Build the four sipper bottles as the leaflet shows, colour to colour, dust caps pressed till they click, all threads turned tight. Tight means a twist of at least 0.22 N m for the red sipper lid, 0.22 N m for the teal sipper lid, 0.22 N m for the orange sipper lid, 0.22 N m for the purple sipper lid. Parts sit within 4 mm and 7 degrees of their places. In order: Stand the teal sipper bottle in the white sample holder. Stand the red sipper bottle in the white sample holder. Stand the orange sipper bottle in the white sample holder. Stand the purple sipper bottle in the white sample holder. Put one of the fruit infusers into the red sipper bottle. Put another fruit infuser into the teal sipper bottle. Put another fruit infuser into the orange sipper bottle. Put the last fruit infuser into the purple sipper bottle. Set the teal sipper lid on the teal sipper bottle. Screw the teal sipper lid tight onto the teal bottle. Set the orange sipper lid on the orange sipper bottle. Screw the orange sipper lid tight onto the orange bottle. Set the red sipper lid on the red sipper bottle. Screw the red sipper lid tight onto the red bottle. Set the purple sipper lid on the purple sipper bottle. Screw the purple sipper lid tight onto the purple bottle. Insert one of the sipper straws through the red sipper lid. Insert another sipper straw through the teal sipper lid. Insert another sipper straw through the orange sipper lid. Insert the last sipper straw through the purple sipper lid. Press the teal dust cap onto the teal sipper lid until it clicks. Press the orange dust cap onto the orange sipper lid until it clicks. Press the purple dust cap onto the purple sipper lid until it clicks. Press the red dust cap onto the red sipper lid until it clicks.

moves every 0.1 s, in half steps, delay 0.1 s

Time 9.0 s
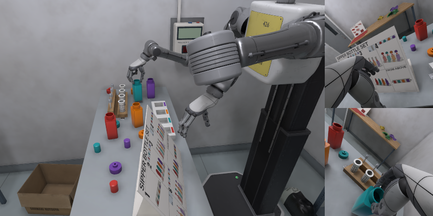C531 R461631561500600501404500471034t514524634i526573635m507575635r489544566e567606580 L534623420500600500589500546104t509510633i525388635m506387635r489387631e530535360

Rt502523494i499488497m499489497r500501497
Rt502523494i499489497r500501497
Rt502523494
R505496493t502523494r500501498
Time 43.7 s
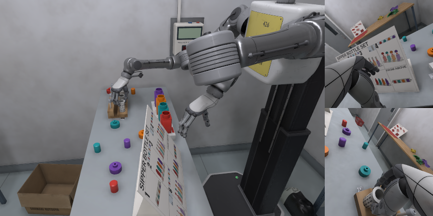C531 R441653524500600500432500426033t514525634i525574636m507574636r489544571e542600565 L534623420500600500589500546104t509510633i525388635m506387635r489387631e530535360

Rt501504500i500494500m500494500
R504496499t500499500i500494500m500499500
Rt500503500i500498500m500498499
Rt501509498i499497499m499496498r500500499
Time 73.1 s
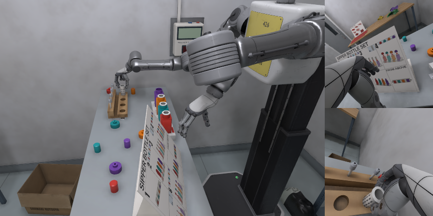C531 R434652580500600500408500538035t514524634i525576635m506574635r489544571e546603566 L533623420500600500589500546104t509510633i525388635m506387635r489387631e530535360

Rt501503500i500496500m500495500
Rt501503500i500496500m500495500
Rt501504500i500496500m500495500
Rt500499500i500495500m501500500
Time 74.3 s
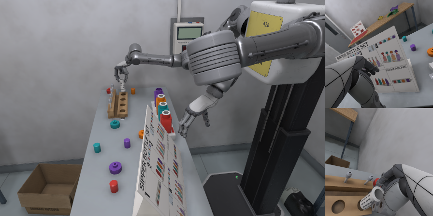C531 R434640580500600500408500538026t515528634i525571635m507569636r489544566e545600569 L534623420500600500589500546104t509510633i525388635m506387635r489387631e530535360

Rt501512498r500501497
Rt501511498r500501497
R507488495500498500500t501511498r500501497
R522468486500490500500t501512498
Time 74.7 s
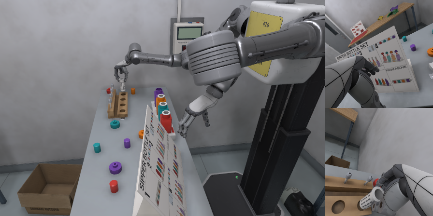C531 R434639579500600500407500538026t515528634i525571635m507569636r489545562e545600569 L533623420500600500589500546104t509510633i525388635m506387635r489387631e530535360

R544452472500478502500t501512498r500501498e534502535
R572450456500462502500t501513497m499493497
R594454442500448502500t501513497r499502499
R603458434500440500500t501513497
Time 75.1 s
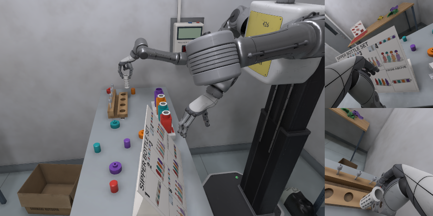C531 R448629571498600501401498512025t515528634i525571635m506569635r489546560e559603579 L534623420500600500589500546104t509510633i525388635m506387635r489387631e530535360

R605460434500434500500t501513497
R603462434498430500500t501513497
R603462434498430500500t501513497
R605462434498430500500t501513497
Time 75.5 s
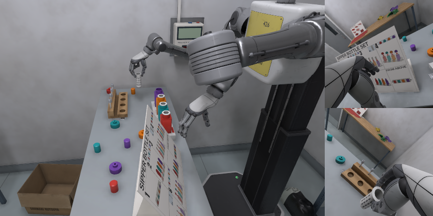C531 R470621557495600501407496463025t515528634i525571635m506569635r488547560e574599592 L534623420500600500589500546104t509510633i525388635m506387635r489387631e530534360

R605464434498434498500t500513497
R605466434500442498500t500513496
R595476440500450498500t500513496
R571498454498464498500t500513497
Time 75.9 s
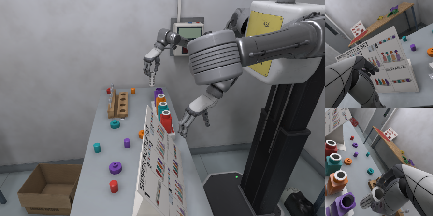C531 R491614543494600500432496427025t515528634i525571635m506569635r488547560e584592600 L534623420500600500589500546104t509510633i525388635m506387635r489387631e530534360

R546512470498480498500t500513497e518508499
R522510486498492498500t500513497
R507502495t500513497
Rt500513497
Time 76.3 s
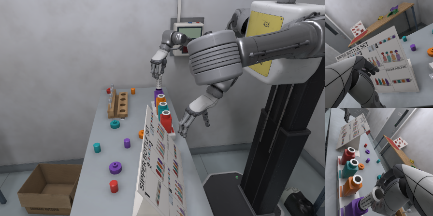C531 R497616539494600499439495421025t515528634i525571635m506569635r488547560e587593600 L533623420500600500589500546104t509510633i525388635m506387635r489387631e530534360

Rt500513497
Rt500513497
R502502498t500513497
R502508498t500513497
R502512500t500513497
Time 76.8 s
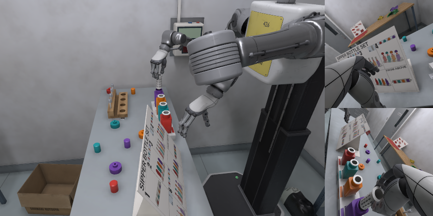C531 R497617539495600498439495421025t515528634i525571635m506569635r488547560e587594600 L534623420500600500589500546104t509510633i525388635m506387635r489387631e530534360

R504520499t500513497
R504536497t499513497
R504550497t499513497
R502556500500500500500t499513497
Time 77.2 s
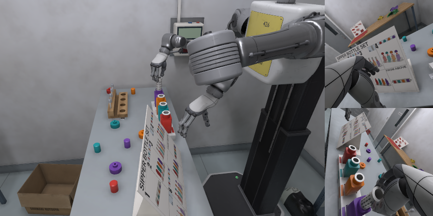C531 R497624539495600498439496421025t515528634i525571635m506569635r488547560e589597598 L534623420500600500589500546104t509510633i525388635m506387635r489387631e530534360

R502554498t499513497
R502540500t499513497
R504524497t499508498i500496499m500496498
R504510497t500501500i500499500m500499500
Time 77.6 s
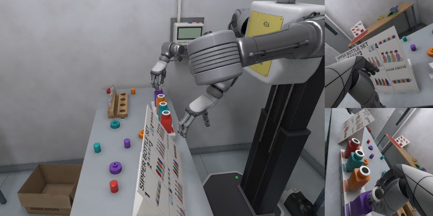C531 R497634539495600498439495421025t515528634i525571635m506569635r488547560e592600596 L533623420500600500589500546104t509510633i525388635m506387635r489387631e530534360

Rt500499500i500501500m500501500
R502502500
R502504500t500500499i500502500m500502501
R502506500m500502501
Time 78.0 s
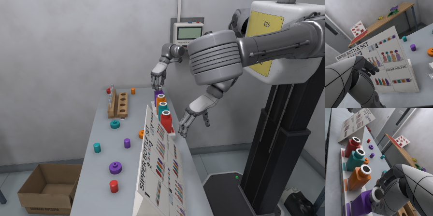C531 R497635539495600498439495421028t515526634i525572635m506569635r488547560e592600596 L534623420500600500589500546104t509510633i525388635m506387635r489387631e530534360

Rt499497500i500504500m500506501
Rt499492500i500508500m500515501r500498504
Rt498489501i500509500m500519501r500499505
Rt499493501m501520502r500499506
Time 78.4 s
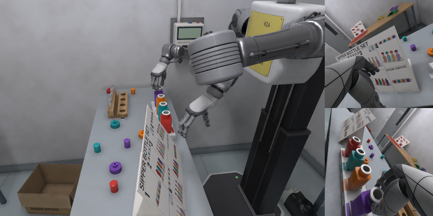C531 R497635539494600498439495421038t514521633i526578635m506574633r489546562e592600596 L534623420500600500589500546104t509510633i525388635m506387635r489387631e530534360

R504504497t500499500m501516502r501499506
Rt500503500m501508501r501499505
Rm500495500r501498504
Rm500492500r500499503
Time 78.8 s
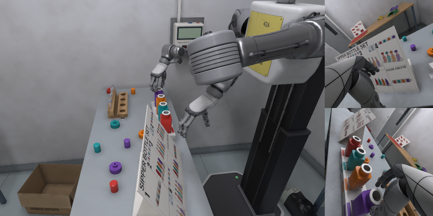C531 R497636539495600498439495421053t513518634i526582635m507591635r489545569e592601596 L533623420500600500589500546104t509510633i525388635m506387635r489387631e530534360

R502486498t499495500i500506500m500498500e491502497
R497462494t499491500i500509500m500506500e482496501
R478454479m500507500
R446472456500502498500
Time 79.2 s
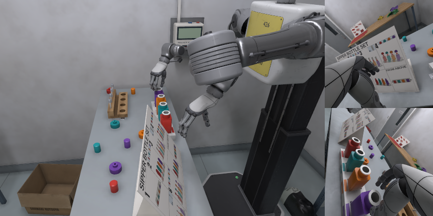C531 R496631539495600498439495421060t512513634i526589635m507589635r489544571e588600595 L534623420500600500589500546104t509510633i525388635m506387635r489387631e530534360

R421498438502504498500
R411518430502504498500
R413530429
R416534431500504500500e418524422
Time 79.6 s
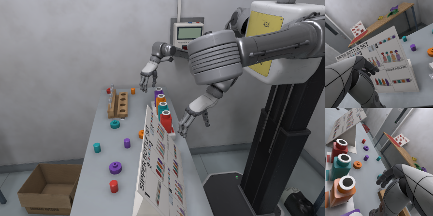C531 R478633525497600499437497422065t512510634i526591635m507592635r489544571e567604584 L533623420500600500589500546104t509510633i525388635m506387635r489387631e530534360

R418534433500506500500
R416534431502504500500
R413534429502504502500
R413534429500504502500
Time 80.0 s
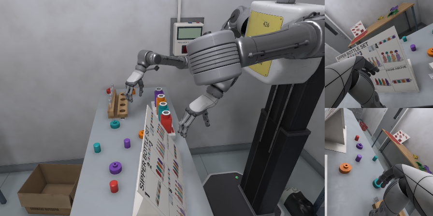C531 R459641511500600499435499424065t512510634i526591635m507592635r489544571e550605567 L534623420500600500589500546104t509510633i525388635m506387635r489387631e530535360

R416536431500504502500
R418540435502504502500
R432542444
R455542461500502502500
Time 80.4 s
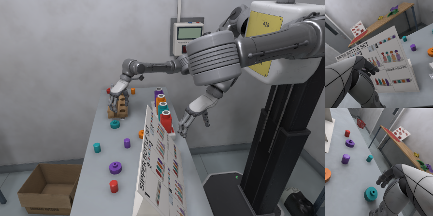C531 R441649496501600500433501426065t512510634i526591635m507592635r489544571e535602548 L533623420500600500589500546104t509510633i525388635m506387635r489387631e530535360

R478534479
R495518493
R502504500
hold
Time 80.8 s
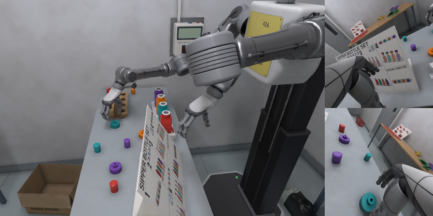C531 R436655492501600500433500426065t512510634i526591635m507592635r489544571e533601544 L533623420500600500589500546104t509510633i525388635m506387635r489387631e530535360

hold
hold
hold
R502500502
hold
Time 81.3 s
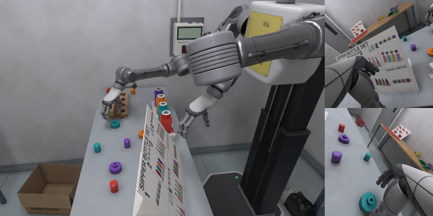C531 R436656492500600500433500426065t512510634i526591635m507592635r489544571e533601544 L533623420500600500589500546104t509510633i525388635m506387635r489387631e530535360

R502498502
hold
hold
R502524500
R502550500
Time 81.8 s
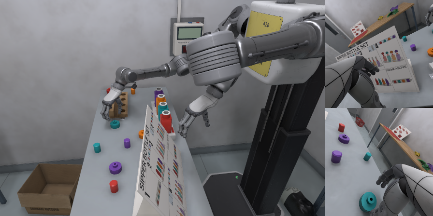C531 R435656493500600500432500426065t512510634i526591635m507592635r489544571e533601543 L534623420500600500589500546104t509510633i525388635m506387635r489387631e530535360

R502560500
R502552498t500503500i500498500m500498500
R504532499t501506500i500495500m500495500
R504510499i500495500
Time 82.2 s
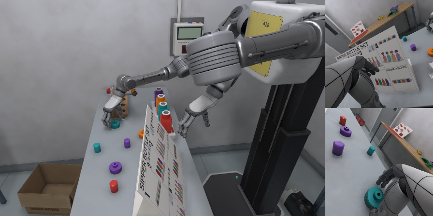C531 R435669493501600500433500426063t512511634i526590635m507591635r489544571e533602539 L533623420500600500589500546104t509510633i525388635m506387635r489387631e530535360

Rt501505500i500495500m500495500
Rt501504500i500495500m500495500
Rt501504500i500495500m500495500
Ri500495500m500495500
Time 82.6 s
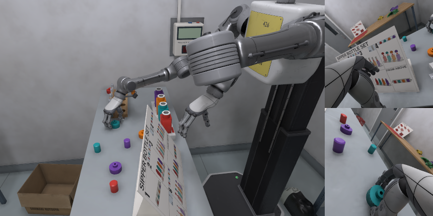C531 R435669493500600500432500426050t513518634i526584635m507584635r489544571e533603539 L534623420500600500589500546104t509510633i525388635m506387635r489387631e530535360

Rt501504500i500495500m500495500
Rt500501500i500499500m500499500
Rt500508499i500498499m500498499r500500499
R502494500t501515498i499495499m500495498r500500497
R502472500t501518497i499492499m500492498
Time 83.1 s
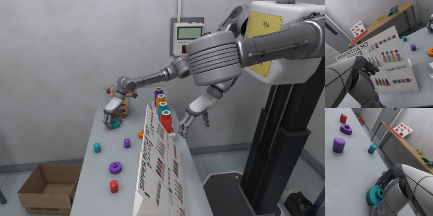C531 R435669493500600500432500426046t513519634i526581635m507582635r489544570e533603539 L534623420500600500589500546104t509510633i525388635m506387635r489387631e530535360

R502448500t501516497r500500497
R504440501t501517497i499490499m500490498r500500497
R504446501t501517497r500500497
R502468500t501517497r500500497
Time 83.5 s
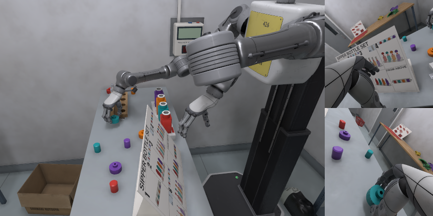C531 R436658493500600500432500426045t514520634i526581636m507581635r489544566e533602543 L534623420500600500589500546104t509510633i525388635m506387635r489387631e530535360

R502488500t501517497r500501497
Rt501517497r500501497
R502498500t501518497r500501497
R506494501500498500500t501518497r500501497
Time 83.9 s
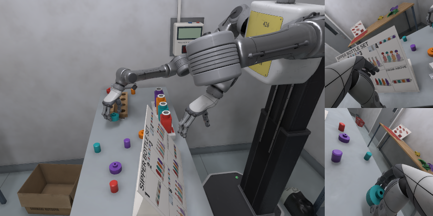C531 R435657493500600500432500426045t514520634i526580636m507581635r489545563e533601543 L533623420500600500589500546104t509510633i525388635m506387635r489387631e530535360

R528484499500490500500t501518497
R555470501500476500500t501518497m499491498r500501499
R582456503500456500500t501518497r500501499
R602446501500438498500t501518497
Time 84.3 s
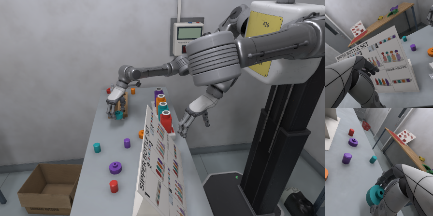C531 R446651493499600501447500415045t514520634i526580636m507581635r489546561e537603552 L533623420500600500589500546104t509510633i525388635m506387635r489387631e530535360

R608442500499426496500t501518497
R608442500499418496500t501518497
R604446501499416494500t501518497
R602446501499414494500t501518496
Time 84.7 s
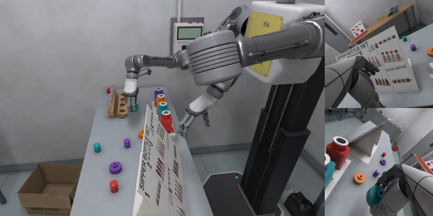C531 R469639493499600501503501400045t514520634i526580636m506581635r489546560e539597565 L534623420500600500589500546104t509510633i525388635m506387635r489387631e530535360

R604444501499414494500t501518496e482470513
R608442500499416494500t501518497
R611450500501422496500t501518497
R608466500501432496500t501518497e487474516
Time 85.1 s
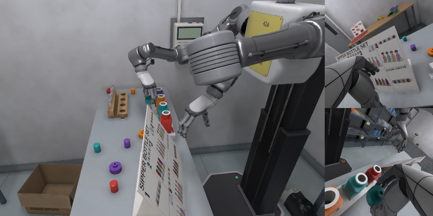C531 R492628494499600501560501420045t514520634i526580636m506581635r489546560e537592569 L533623420500600500589500546104t509510633i525388635m506387635r489387631e530534360

R579500501501450494500t501518497e488476514
R543528501501470494500t501518497e494492499
R518526499499484496500t500518497e497502492
Rt500518496
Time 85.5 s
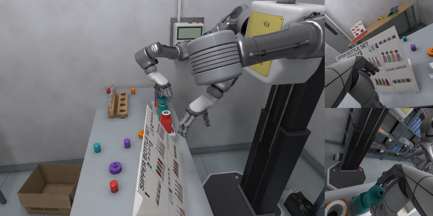C531 R503631494501600501579500439045t514520634i526580636m506581635r489546560e536589571 L533623420500600500589500546104t509510633i525388635m506387635r489387631e530534360

Rt500518496
Rt500518496
R504498499t500518497
Rt500517497
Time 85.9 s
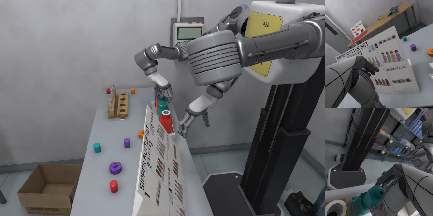C531 R503631494501600501579500439044t514520634i526580636m506581635r489546560e536589571 L534623420500600500589500546104t509510633i525388635m506387635r489387631e530535360

R502500500t500517497
R502502500t500518497
R502508500t500518497
R502512500t500518497
R502516500t500518497
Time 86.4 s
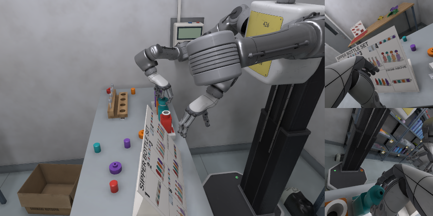C531 R503633494501600501579499439045t514520634i526580636m506581635r489546560e537590571 L533623420500600500589500546104t509510633i525388635m506387635r489387631e530535360

R502522500t500518497
R502518500t500518497m501492498
R502508500t500518496
Rt500518497
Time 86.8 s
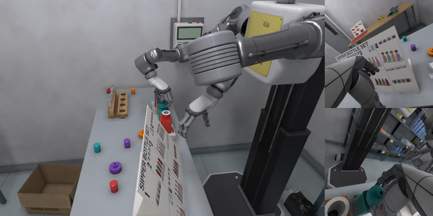C531 R503636494501600501579499439045t514520634i526580636m507581635r489546560e537591570 L534623420500600500589500546104t509510633i525388635m506387635r489387631e530534360

Rt500518497
Rt500517497
R504502499500512500500t500517497
R504500499500532502500t500517497i499492498
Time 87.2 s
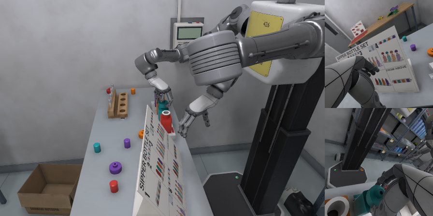C531 R503636494501600501577499436045t514520634i526580636m508581635r489546560e538592571 L533623420500600500589500546104t509510633i525388635m506387635r489387631e530535360

R504500501498558502500t500517497
R504500501498586502500t500516497
R504500501500600502500t500516497m499492498e583540537
R504500501500604502500t500516497
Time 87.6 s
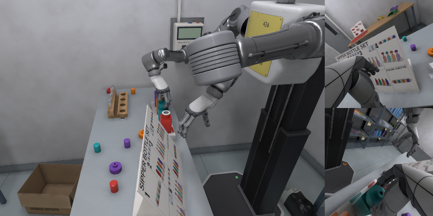C531 R503636494500600501530501404045t514520634i526580635m507581635r489546560e552597579 L534623420500600500589500546104t509510633i525388635m506387635r489387631e530534360

R504500499498604502500t500517497e594558507
R504502499498604502500t500516497
R502500500500604502500t500516497e590578455
R504500499500606502500t500516497
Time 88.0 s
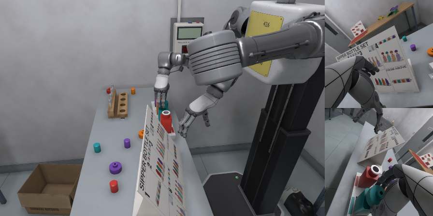C531 R503636494501600500454500411045t514520634i526580635m507581635r489546560e571611576 L534623420500600500589500546104t509510633i525388635m506387635r489387631e530534360

R504500497500606502500t500516497
R504500497502606502500t500516497
R502500498502606502500t500516497
R502500500502604502500t500516497
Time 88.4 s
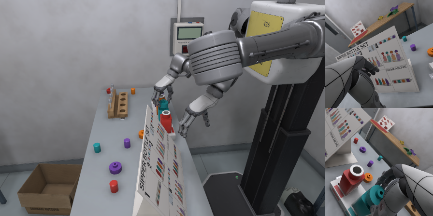C531 R503637494501600499404500471045t514520634i526580635m507581635r489546560e585627553 L534623420500600500589500546104t509510633i525388635m506387635r489387631e530534360

R504500499504592501500t500508499i499496500m500496499
R504500497504572499500t500501500i499500500m500499500e493514422
R504500497502546500500t500499500i500501500m500501500e479502471
R502500502
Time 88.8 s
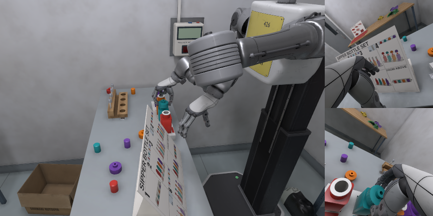C531 R504637493500600499403500524047t513518634i526581635m507582635r489546560e586631537 L534623419500600500589500546104t509510633i525388635m506387635r489387631e530534360

R503500504502492500500t500499500i500501500m500501500
R502498502502468500500t500499500i500501500m500501500e504496526
R502498502500444500500t499495500i500505500m500505500r500500501
R502498502500418500500t499494500i500507500m500507500r500498505
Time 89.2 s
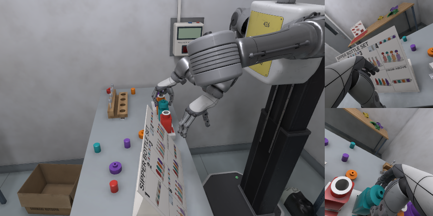C531 R504637494500600501400500503051t513517634i526583635m507584636r489546560e586629543 L534623419500600500589500546104t509510633i525388635m506387635r489387631e530534360

R500498502498402500500t499495500m500505500r500497507
R500498502496396501500t500498500r500497507
R500496502496396501500r500499506
R502496502498396498500r500500504
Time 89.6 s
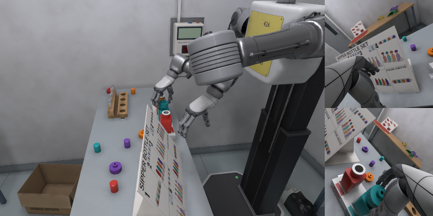C531 R503637494500600502426501433061t512512634i526589635m507589635r489543568e578618569 L533623420500600500589500546104t509510633i525388635m506387635r489387631e530534360

R502494500498396498500
R502494500496396499500e411412559
R500494500495396497500r500500501
R500494500497396496500e405434502
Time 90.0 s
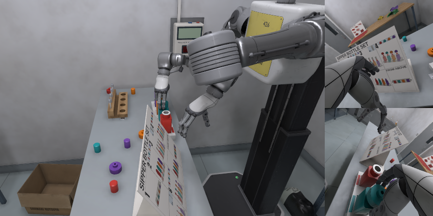C531 R504637494499600502496502400061t512512634i526589635m507589635r489543571e559599583 L533623420500600500589500546104t509510633i525388635m506387635r489387631e530535360

R500494500498396498500
R502494498498396498500
R502494498500408498500t501504500i500496500m500496500
R502494498500428498500t501505500i500495500m500495500
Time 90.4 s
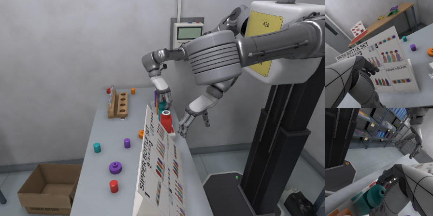C531 R504637494499600500565501424060t512513634i526589635m507588635r489543571e541589577 L533623420500600500589500546104t509510633i525388635m506387635r489387631e530535360

R502494498500454498500i500495500m500495500
R502496498500480498500t501504500i500495500m500495500
Rt501504500i500495500m500495500
Ri500495500m500495500
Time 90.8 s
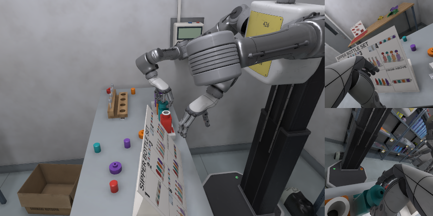C531 R504637494500600499579500439048t513518634i526582635m507582636r489543571e536588573 L534623420500600500589500546104t509510633i525388635m506387635r489387631e530535360

Rt500499500i500495500m500500499
Rt500504500i500499500m500498499
R502498500502512500500t501511499i499497500m500496499r500500498
R502498500502532500500t501518497i499495499m500492498r500500497
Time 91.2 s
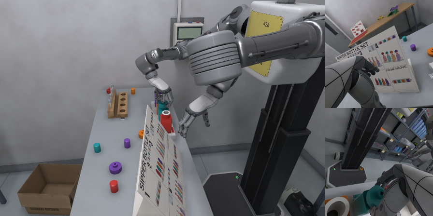C531 R503637494500600500577500436046t513518634i526580636m507581635r489543571e537588574 L533623420500600500589500546104t509510633i525388635m506387635r489387631e530535360

R502498500500558500500t501517497i499493499r500500497
R504500501498584502500t501517497i499491498m500490498r500500497e566530542
R504500501500600502500t501516497r500500497
R504500501500604502500t501516497r500500497e588546530
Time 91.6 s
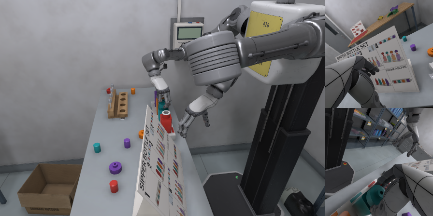C531 R503637494501600501529501404044t513520634i526580635m507581635r489543567e549593582 L534623420500600500589500546104t509510633i525388635m506387635r489387631e530535360

R502500500498604502500t501516497r500500497
R502500500498604502500t501517497i499492499r500501497e593570489
R504500499500604502500t501517497r500501497
R504500497500604502500t501517497r500501497e584590431
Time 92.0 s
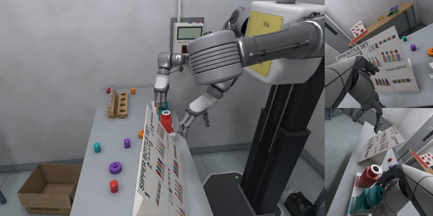C531 R503637494501600500453500412044t513520634i526580635m507581635r489544563e569607580 L534623420500600500589500546104t509510633i525388635m506387635r489387631e530534360

R502500498503604504500t501517497r500501498
R502500500502604502500t501517497
R504500499502604502500t501517497r500502499
R504500497504604501500t501517497
